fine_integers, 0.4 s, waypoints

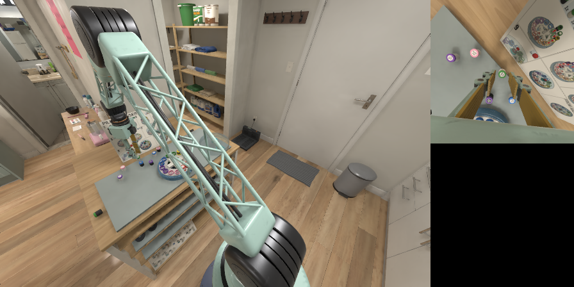R 920 38 82, 0 0 -100, 67 -74 0, 42. Base. Camera 40 150 746, 55 -54 -63, -70 -71 0
91995,3789,8196,29281,11325,35,4189,0,0,0

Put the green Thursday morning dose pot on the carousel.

91947,3713,5774,29289,11322,37,4187,-8,-5,1
